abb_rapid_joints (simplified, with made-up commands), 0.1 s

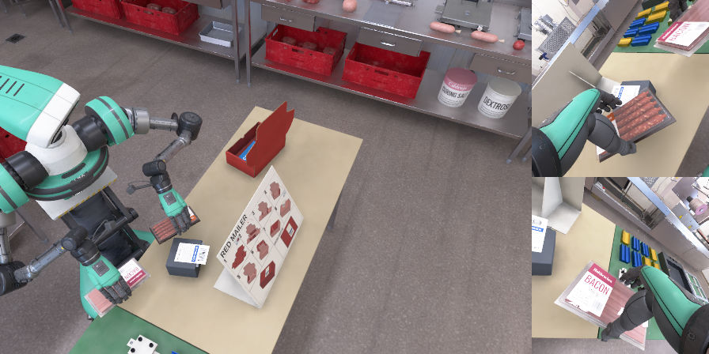R joints 39 31 -32 124 23 -102 43, 482 -128 947, 0 0 -100, 100 0 0, 96, tips 15 -15 122, 21 96 126, 4 96 125, -13 96 122, -28 90 109. L joints 45 59 -43 137 44 -84 50, 424 150 944, 0 0 -100, -98 21 0, 80, tips 15 0 125, 21 -96 127, 4 -94 125, -12 -94 122, -28 -93 108. Torso joints 249. Base. Camera 1179 -204 2119, -43 48 -77, 74 67 1
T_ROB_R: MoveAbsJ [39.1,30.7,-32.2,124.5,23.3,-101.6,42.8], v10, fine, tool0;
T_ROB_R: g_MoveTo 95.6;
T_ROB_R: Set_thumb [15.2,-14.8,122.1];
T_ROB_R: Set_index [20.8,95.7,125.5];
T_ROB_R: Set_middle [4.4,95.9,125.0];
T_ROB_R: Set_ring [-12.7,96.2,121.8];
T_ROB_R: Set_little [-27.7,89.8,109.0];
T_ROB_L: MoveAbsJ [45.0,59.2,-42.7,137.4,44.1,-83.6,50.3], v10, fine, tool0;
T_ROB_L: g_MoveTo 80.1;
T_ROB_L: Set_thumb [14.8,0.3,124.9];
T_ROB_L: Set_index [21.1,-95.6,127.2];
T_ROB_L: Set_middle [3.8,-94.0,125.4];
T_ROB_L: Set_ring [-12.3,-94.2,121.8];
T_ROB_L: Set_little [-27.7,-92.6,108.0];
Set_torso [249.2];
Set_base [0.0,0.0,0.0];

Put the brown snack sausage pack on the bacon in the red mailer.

T_ROB_R: MoveAbsJ [39.3,30.5,-32.4,124.5,23.2,-101.9,42.9], v150, fine, tool0;
T_ROB_R: g_MoveTo 80.7;
T_ROB_R: Set_thumb [15.0,14.3,127.1];
T_ROB_R: Set_index [20.3,78.1,127.1];
T_ROB_R: Set_middle [4.7,84.8,124.7];
T_ROB_R: Set_ring [-12.7,93.1,122.1];
T_ROB_R: Set_little [-27.7,89.7,109.4];
T_ROB_L: MoveAbsJ [44.9,59.4,-42.6,137.4,44.1,-83.3,50.3], v100, fine, tool0;
T_ROB_L: g_MoveTo 65.5;
T_ROB_L: Set_thumb [13.5,-26.7,124.2];
T_ROB_L: Set_index [20.1,-86.2,128.9];
T_ROB_L: Set_middle [4.7,-82.1,125.0];
T_ROB_L: Set_ring [-12.5,-88.7,122.4];
T_ROB_L: Set_little [-28.0,-94.2,107.9];
Set_base [-6.0,20.6,0.2];
